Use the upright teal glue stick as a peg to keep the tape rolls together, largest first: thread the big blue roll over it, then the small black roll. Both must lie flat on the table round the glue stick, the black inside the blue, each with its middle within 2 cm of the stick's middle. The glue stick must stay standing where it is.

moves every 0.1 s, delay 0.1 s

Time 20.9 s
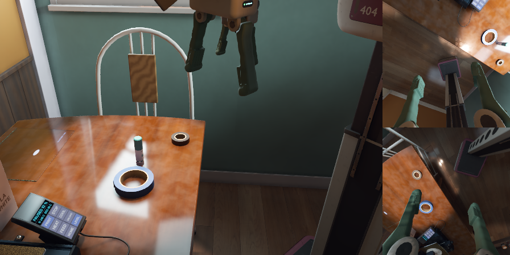C533 R528583459500600500565500424100e524503513 L509558364500600500435500576100e567520361

hold
R498503497498504499500
R494509493494510498494
R487517489490519496500e503514508
R481523486485527493491e507530515
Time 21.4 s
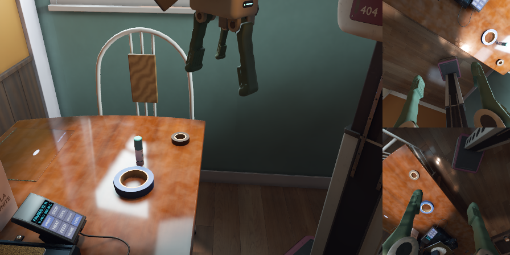C533 R526586457502600494556494417094e524505514 L510558364500600500435500576100e567520361

R477527486483532492500e512543521
R476529489482534492490e518548521
R476529491482534493500
R476527493482534493491
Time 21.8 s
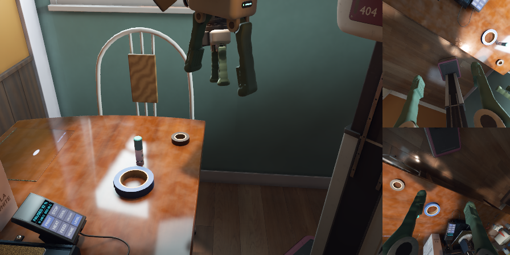C533 R516598452505594466508466406080e529522522 L509558364500600500435500576100e567520361

R477526494481534493500
R477524495480533494492
R477523496479532495500
R476522496479532496492
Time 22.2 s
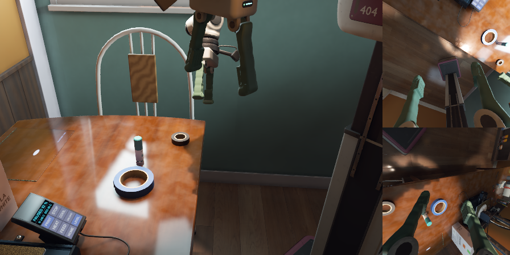C533 R506609449491580441460443428068e542544527 L509558364500600500435500576100e567520361

R477521496480532497500
R478519496481532497492
R478519496481532497500
R478519496481532498492
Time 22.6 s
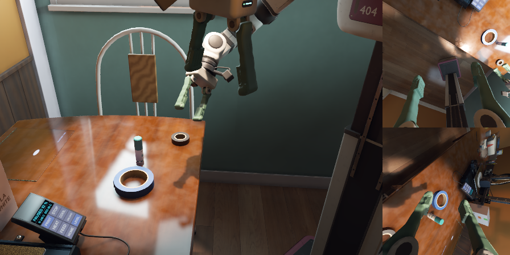C533 R496619448464562430431432475055e558564524 L509558364500600500435500576100e567520361

R478519497482533498500
R479519497483534497492
R480520496484534495500
R480520496484534494493
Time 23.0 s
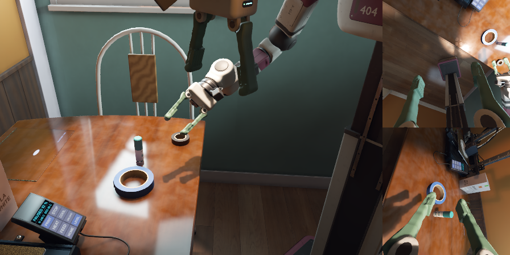C533 R486628447433547442429436530043e571581510 L509558364500600500435500576100e567520361

R479519496484534493500e510526452
R480521497485534491500
R481524497486534489500
R481523496485534488500
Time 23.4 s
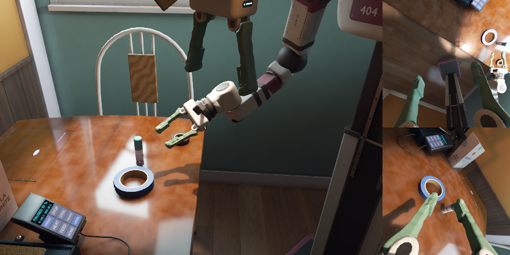C533 R478637445416546471450457575038e575592490 L509558364500600500435500576100e567520361

R481522496485533487500
R480522497485532485500
R480520497486532484500
R482517497486532484500
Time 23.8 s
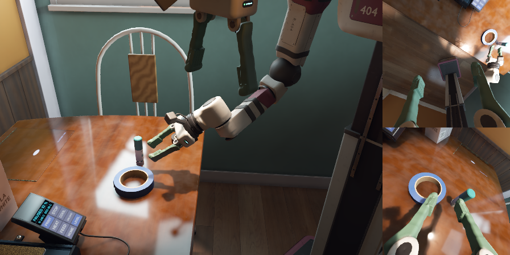C533 R469647444421561500488484598038e566596472 L509558364500600500435500576100e567520361

R485513497488529484500
R488508497491525486500
R492504497493520489500
R496501498495513492500
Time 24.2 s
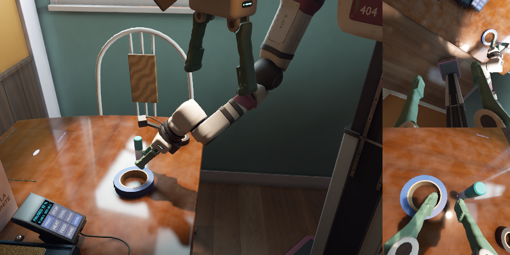C533 R463653443440578518527499596038e549593459 L509558364500600500435500576100e567520361

R498499498497507495500
R499499499499504498500
hold
hold
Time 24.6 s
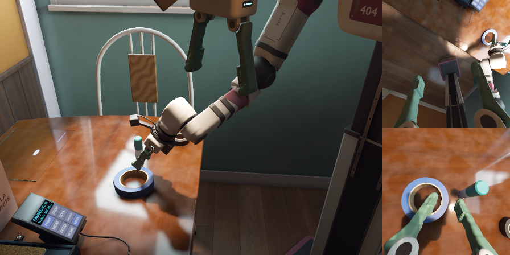C533 R462653442447582521538500593038e544590455 L509558364500600500435500576100e567520361

R500501500
R500507500
R499513500500499500500
R499516500
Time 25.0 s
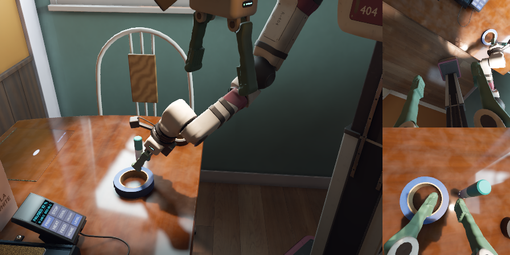C533 R462655442447582521537500593038e543590455 L509558364500600500435500576100e567520361

R499516500500500500470
R500514500
R500510499
R500505500
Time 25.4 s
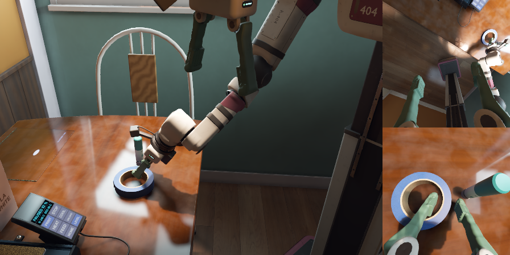C533 R462662442448582521537500593036e540588451 L509558364500600500435500576100e567520361

R500501500
hold
hold
hold
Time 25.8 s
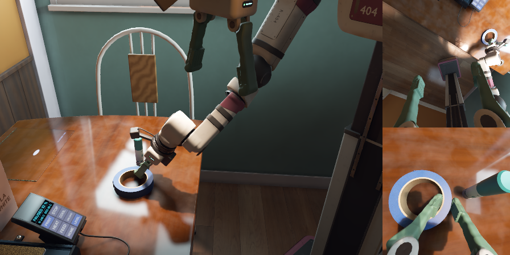C533 R462663442447582521537500593018e539588450 L509558364500600500435500576100e567520361

hold
hold
R500490500
R500477500
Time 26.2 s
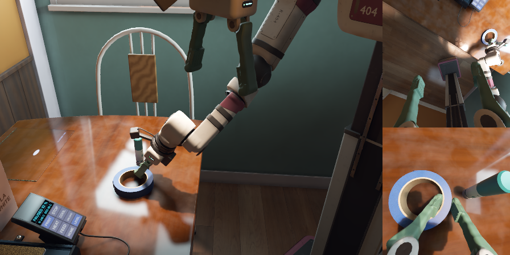C533 R462662442448582521537500593017e539588450 L509558364500600500435500576100e567520361

R500463500500498500500
R501452500500495500500
R501447500500494500500
R500448505500494500500
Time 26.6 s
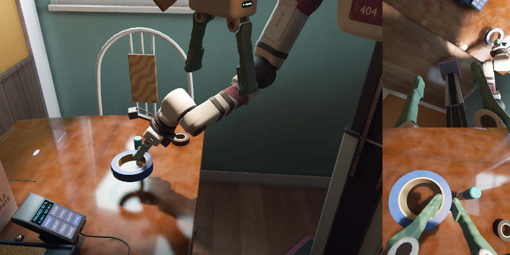C533 R462645442447583518532500595017e545591458 L509558364500600500435500576100e567520361

R498465524500494500500
R497484543500494500500
R497495551500494500500
R498499548500494500500
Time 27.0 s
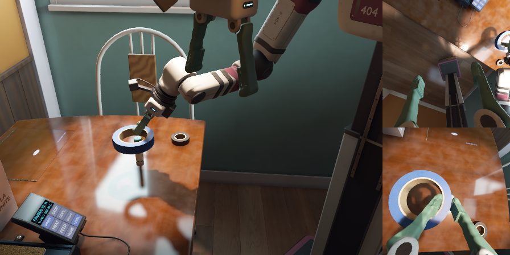C533 R461632455445583513523500597017e545591472 L509558363500600500435500576100e567520361

R499502536500495501500
R499505522
R500505509501499500500
R500505502
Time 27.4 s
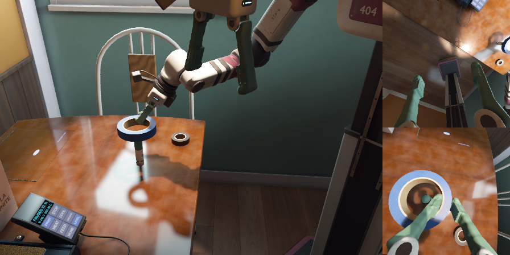C533 R460634469444582509517500599017e547587489 L509558364500600500435500576100e567520361

R500504499
R500503499
hold
hold
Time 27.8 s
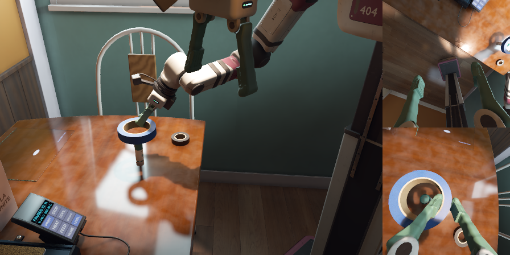C533 R460636469444583510517500599017e547588488 L509558364500600500435500576100e567520361

hold
hold
R500508499
R500517499
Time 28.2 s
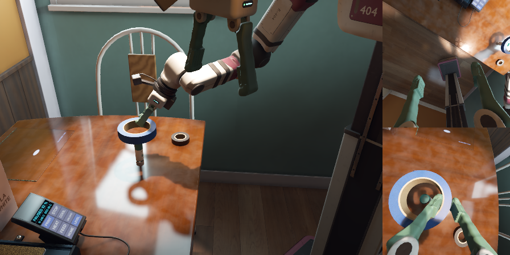C533 R460636469444583510517500599017e547588488 L509558364500600500435500576100e567520361

R500526499
R500534499
R500536499
R500534499
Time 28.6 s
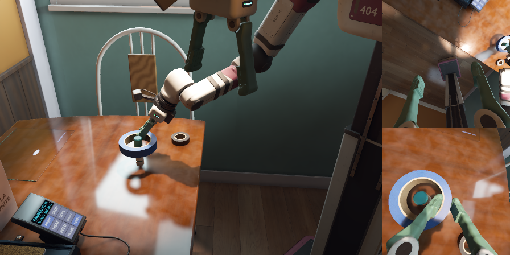C533 R460649468445583510517499599017e547590483 L509558364500600500435500576100e567520361

R500528499
R501521500
R501515501
R500511500499500500510
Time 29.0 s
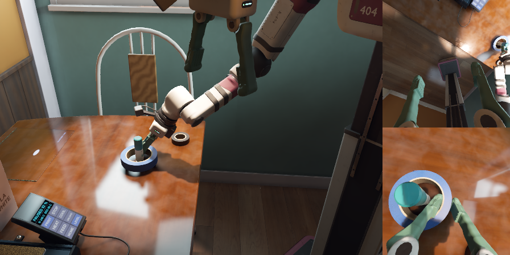C533 R460661468444583510517499599017e545590476 L509558364500600500435500576100e567520361

R501506500499500500509
hold
R501500500500500500500
hold
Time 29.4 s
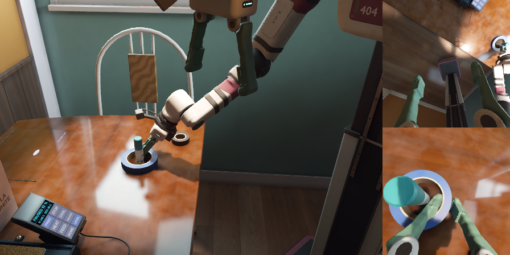C533 R460663468444583509517500599022e544590474 L509558364500600500435500576100e567520361

hold
hold
hold
R500491500
R501481501
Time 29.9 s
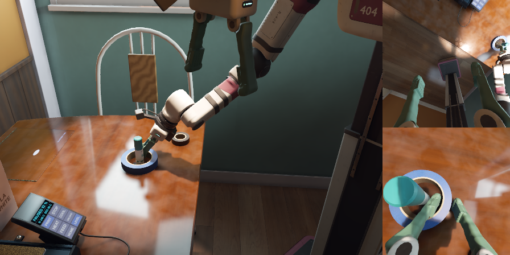C533 R460662468444583509517500599026e544590474 L509558364500600500435500576100e567520361

R507476501
R515475501500501500529
R526484510500502500500
R535495520500503499540
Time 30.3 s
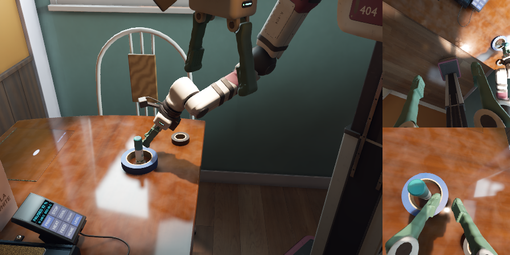C533 R465652469444582510518500598026e550591481 L509558364500600500435500576100e567520361

R537503529500503499540
R533507534500504499540
R528508532500503499540
R523507527500503499540
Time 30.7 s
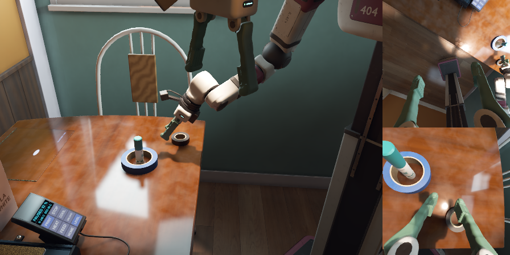C533 R480654482446583513523500597041e563590493 L510558364500600500435500576100e567520361

R516505519500502499532
R510503511500501499500
R506501505
R502500502
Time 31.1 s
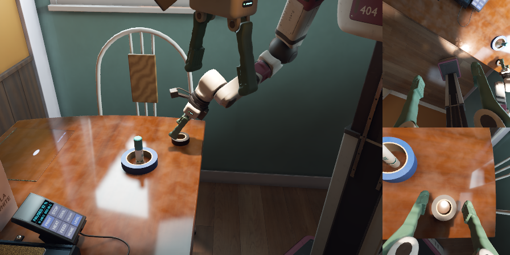C533 R486656490448584514525500597077e569588499 L509558364500600500435500576100e567520361

R500500501
hold
hold
R501507499
R502514498500500500472
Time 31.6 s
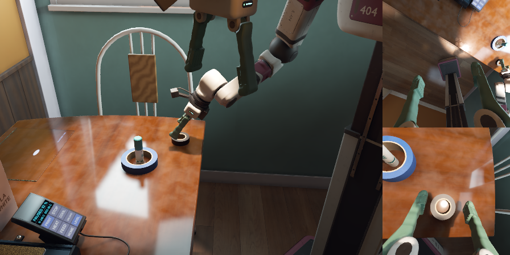C533 R487656490448584514525500597078e570588499 L509558364500600500435500576100e567520361

R502515499
R501512500
hold
R501502499
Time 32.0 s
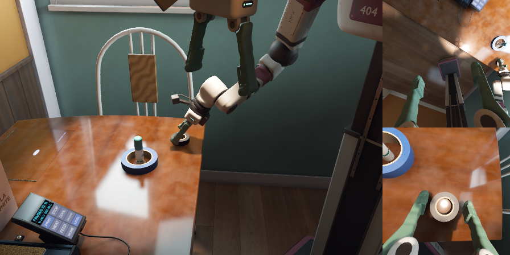C533 R487662490448584514525500597071e569590496 L509558364500600500435500576100e567520361

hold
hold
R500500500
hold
